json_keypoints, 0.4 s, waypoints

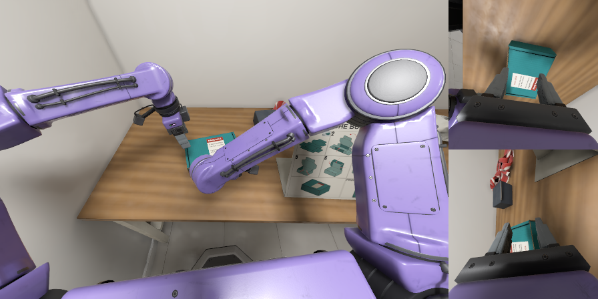R 437 -106 145, 61 -55 -57, -74 -11 -67, 50. L 506 91 196, 3 -14 -99, 99 15 0, 60. Base. Camera 126 -8 583, 62 -7 -78, -11 -99 0
{"right": {"points": [364.5, -39.5, 213.3, 462.8, -102.0, 168.0, 411.4, -109.9, 121.3]}, "left": {"points": [502.7, 107.7, 314.5, 545.6, 96.9, 196.0, 466.2, 84.6, 195.6]}, "base": [0.0, 0.0, 0.000]}

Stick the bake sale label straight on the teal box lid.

{"done": true}
